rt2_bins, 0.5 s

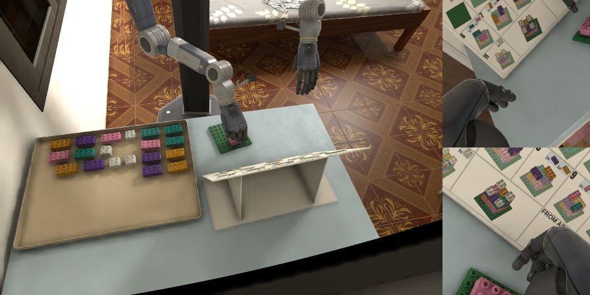R 509 187 54, 6 11 -99, 94 33 10, 22, tips 14 20 124, 15 72 125, 6 43 73, -9 39 63, -21 38 57. L 303 411 132, 0 0 -100, -100 0 0, 96, tips 15 12 123, 21 -106 124, 4 -106 125, -12 -107 122, -28 -104 102. Base. Camera 1063 81 836, -55 4 -84, 2 100 4

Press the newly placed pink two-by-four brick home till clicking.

0 133 132 114 149 127 136 195 128 128 128 128 128 128 128 128 129 128 128 130 128 129 129 128 128 128 128 128 128 0 128 128 128 128 128 128 128 128 128 128 128 128 128 128 128 128 128 128
